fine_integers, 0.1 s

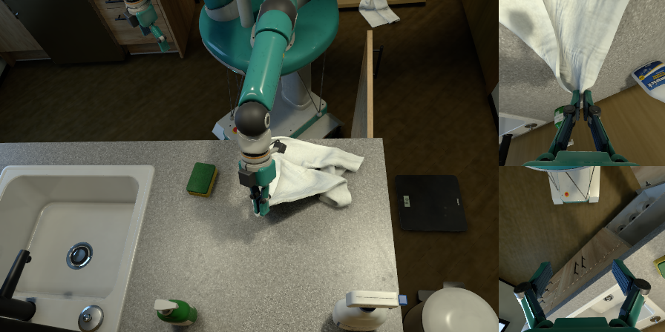R 435 59 1078, 0 0 -100, 0 100 0, 96. L 548 659 1005, 33 34 -88, -28 92 25, 4. Camera 701 983 1821, -22 -46 -86, -75 64 -15
43528,5899,107754,2,-31409,-2,9598,54820,65927,100485,-3262,27032,4367,399

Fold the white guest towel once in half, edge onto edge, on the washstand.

43512,5909,107758,1,-31411,-1,9600,57722,64386,98904,-1094,27121,5063,0
